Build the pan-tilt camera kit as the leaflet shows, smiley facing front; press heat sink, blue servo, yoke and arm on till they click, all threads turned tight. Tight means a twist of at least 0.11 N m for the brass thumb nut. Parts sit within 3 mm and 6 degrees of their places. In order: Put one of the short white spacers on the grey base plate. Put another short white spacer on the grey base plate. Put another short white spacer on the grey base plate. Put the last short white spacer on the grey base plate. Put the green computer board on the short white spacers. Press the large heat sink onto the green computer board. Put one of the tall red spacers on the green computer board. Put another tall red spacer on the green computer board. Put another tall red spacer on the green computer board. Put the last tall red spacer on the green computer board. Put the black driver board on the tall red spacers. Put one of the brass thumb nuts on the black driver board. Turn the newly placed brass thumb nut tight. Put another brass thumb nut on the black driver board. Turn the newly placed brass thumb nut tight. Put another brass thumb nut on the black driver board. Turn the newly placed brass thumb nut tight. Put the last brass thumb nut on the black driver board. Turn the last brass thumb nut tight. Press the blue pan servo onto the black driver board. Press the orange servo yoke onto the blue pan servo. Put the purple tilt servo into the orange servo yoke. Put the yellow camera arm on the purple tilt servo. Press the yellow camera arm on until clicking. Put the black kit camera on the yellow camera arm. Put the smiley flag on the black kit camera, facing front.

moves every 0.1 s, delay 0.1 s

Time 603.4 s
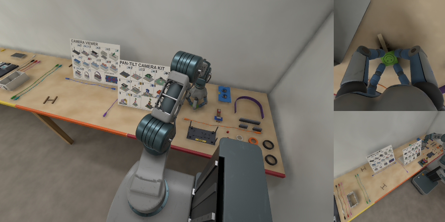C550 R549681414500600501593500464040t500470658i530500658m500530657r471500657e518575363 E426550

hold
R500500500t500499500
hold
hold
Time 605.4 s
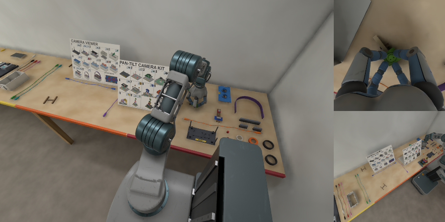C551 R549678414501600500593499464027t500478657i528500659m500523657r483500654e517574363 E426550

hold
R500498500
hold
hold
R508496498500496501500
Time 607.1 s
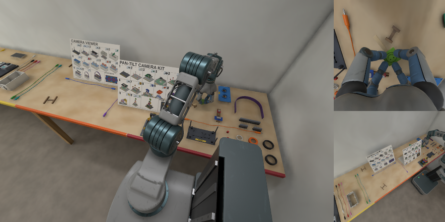C551 R561670413497600497575504566027t500478657i528500659m500523657r483500654e526575360 E426550

R496498509500471502500
R493498508501471501500
R492499506501471501500
R491500505500470502500
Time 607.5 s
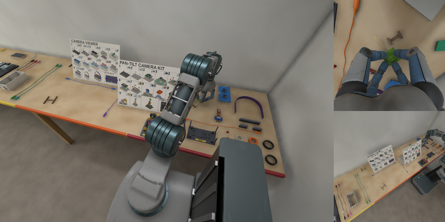C551 R558669417497600497541504591027t500478657i528500659m500523657r483500654e526576361 E426550

R491500505500471502500
R490500504501471502500
R490499503501471502500
R490499503501471502500e502500500
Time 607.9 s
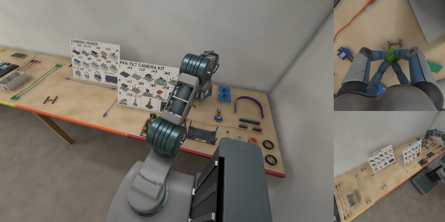C551 R555669418495600496505504600027t500478657i528500659m500523657r483500654e526577362 E426550

R490500504501471502500
R490500503501471503500
R489500503501471503500
R490500503501471502500
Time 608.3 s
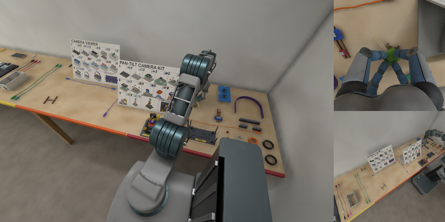C551 R550669420494600495463503593027t500478657i528500659m500523657r483500654e526577362 E426550

R491499502501471502500
R490499502501471503500
R490500503501473503500
R494500502501483502500
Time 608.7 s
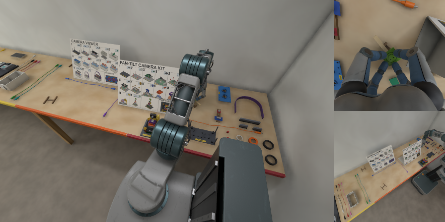C551 R546669421493600494428499569027t500478657i528500659m500523657r483500654e525577363 E426550

hold
R500500499500499500500
hold
hold
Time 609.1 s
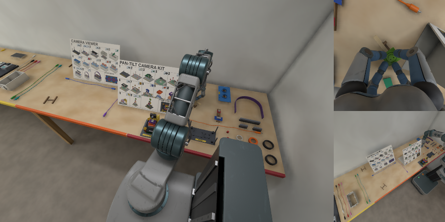C551 R545669421493600493421498561027t500478657i528500659m500523657r483500654e525577363 E426550

hold
hold
R500506501
R500513501499500500500
R500517501498500499500
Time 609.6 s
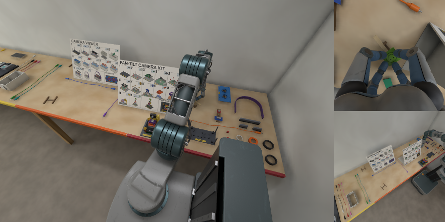C550 R545671421493599493421498561027t500478657i528500659m500523657r483500654e525578364 E426550

R499517501
R498515501
R500511500499500500500
R500506500
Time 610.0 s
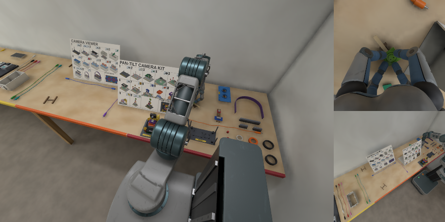C551 R545678421493599491421500561027t500478657i528500659m500523657r483500654e525583367 E426550

hold
R500500500
hold
hold
R500501500
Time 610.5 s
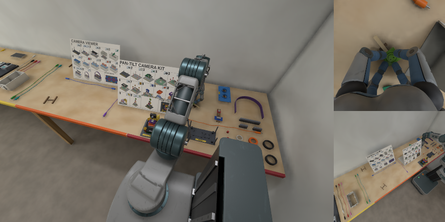C551 R545678421493599491421501562027t500478657i528500659m500523657r483500654e525583367 E426550

R500502500
R500503500
R500504500
R500504500
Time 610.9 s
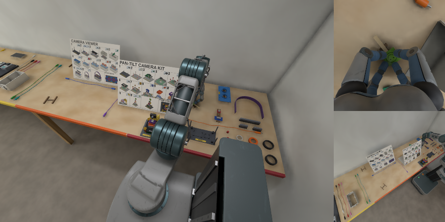C551 R545680421493599490421501562027t500478657i528500659m500523657r483500654e525584367 E426550

R500504500
R500503500
R500500500
hold
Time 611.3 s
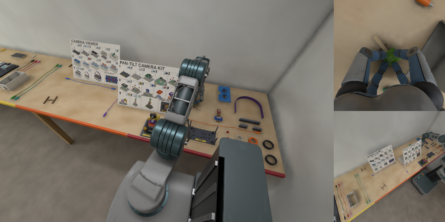C550 R545680422493599491421501562027t500478657i528500659m500523657r483500654e525584368 E426550

hold
hold
hold
hold
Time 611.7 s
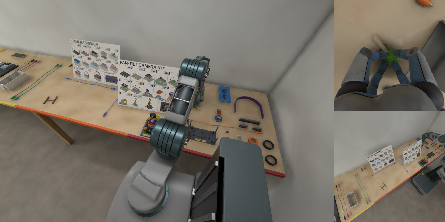C551 R545680422493599491421501562027t500478657i528500659m500523657r483500654e525584368 E426550

Ri480500491
Rt500502498i487500494m500493496r500500499
Rt500487501i505500498m500510500r483500503
Rt500474501i520500498m500525500r469500503
Rt500473501i524500499m500528501r469500503
Rt500483500i519500500
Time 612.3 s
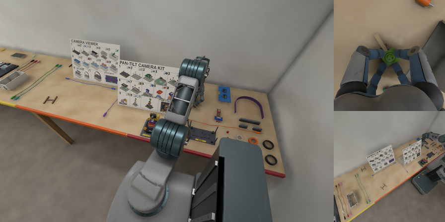C551 R545680422493599491421501562058t500460658i538500657m500537657r464500657e525584368 E426550

hold
hold
hold
hold
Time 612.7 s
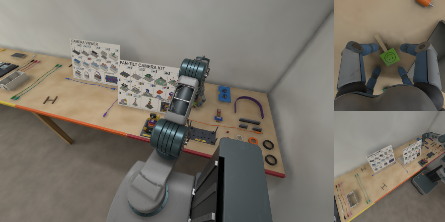C551 R545680422493599491421501562083t500449657i551500657m500551657r450500658e525584368 E426550

R499499500
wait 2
R500496500
R500491500
R500485499
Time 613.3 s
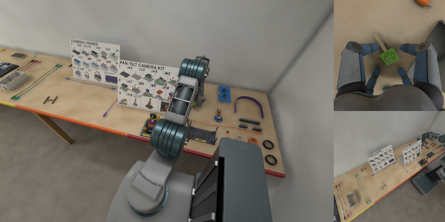C551 R545679422493599491421501562083t500449657i551500657m500551657r450500658e525583367 E426550

R500481499
R500480500
R500483500
R500489500
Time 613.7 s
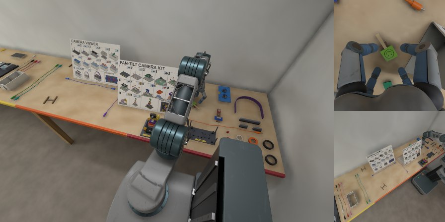C551 R545672422493599491421501562083t500449657i551500657m500551657r450500658e524580365 E426550

hold
hold
hold
R501506497502507497500
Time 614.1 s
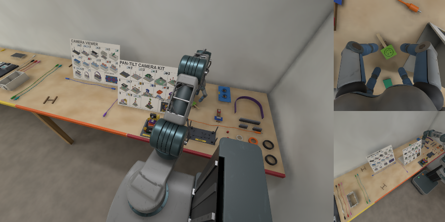C551 R545670422493599491421501562083t500449657i551500657m500551657r450500658e524579365 E426550

R502512494503514494500
R501515493504518493500
R501515494505517494500
R502514494503511496500
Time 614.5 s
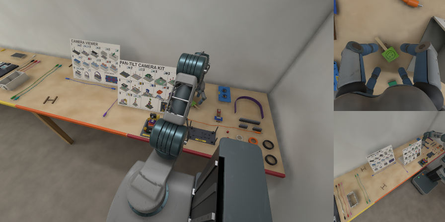C551 R546675420499600496435503576083t500449657i551500657m500551657r450500658e521575363 E426550

R502513494501505498500
R501511497
R500507499
R500504500
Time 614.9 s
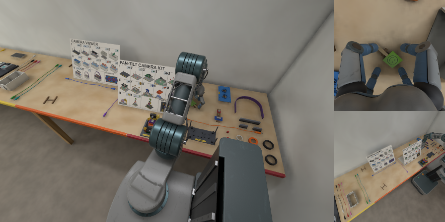C551 R546680418502600498441503581083t500449657i551500657m500551657r450500658e521575363 E426550

R500504500
R500504500
R499504500
hold
